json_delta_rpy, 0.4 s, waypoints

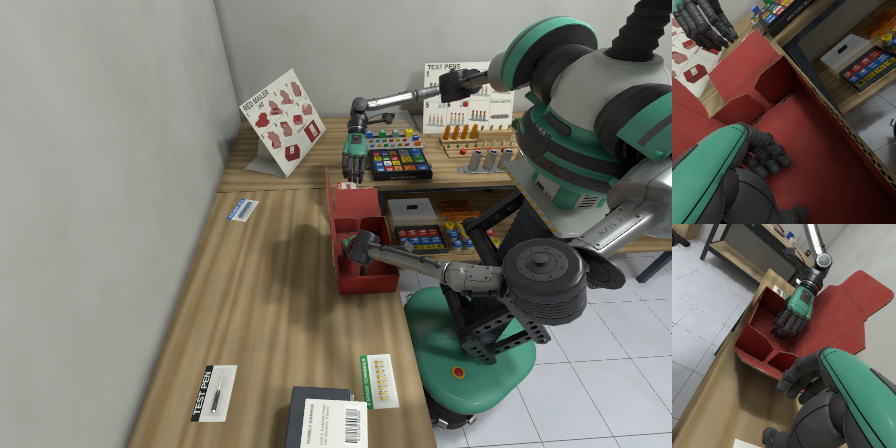R 450 -274 106, 3 21 -98, 14 97 21, 40, tips 15 20 124, 21 74 125, 4 75 125, -12 75 122, -28 77 109. L 471 31 18, 0 -2 -100, 0 100 -2, 44, tips 16 -17 124, 21 -76 126, 4 -76 125, -13 -77 122, -28 -78 110. Base. Camera 565 583 713, -3 -72 -69, -100 5 -1

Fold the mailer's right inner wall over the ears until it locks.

{"right": {"position": {"x": 4.0, "y": 7.8, "z": -26.2}, "rotation": {"roll": 3.5, "pitch": -0.3, "yaw": 2.8}, "grip": 0.42, "thumb": {"thumb_x": 0.1, "thumb_y": -0.3, "thumb_z": 0.0}, "index": {"index_x": 0.0, "index_y": 0.2, "index_z": 0.0}, "middle": {"middle_x": 0.0, "middle_y": -0.5, "middle_z": 0.1}, "ring": {"ring_x": 0.0, "ring_y": -0.1, "ring_z": 0.0}, "little": {"little_x": 0.1, "little_y": -0.2, "little_z": 0.0}}, "left": {"position": {"x": -1.1, "y": 1.6, "z": -9.6}, "rotation": {"roll": -0.8, "pitch": 0.2, "yaw": -0.2}, "grip": 0.44, "thumb": {"thumb_x": -2.8, "thumb_y": -0.2, "thumb_z": 0.6}, "index": {"index_x": 0.0, "index_y": -0.3, "index_z": 0.0}, "ring": {"ring_x": 0.0, "ring_y": 0.1, "ring_z": 0.0}, "little": {"little_x": 0.1, "little_y": 0.1, "little_z": 0.0}}, "base": {"forward": 0.1, "left": -0.1, "turn_left": 0.0}}
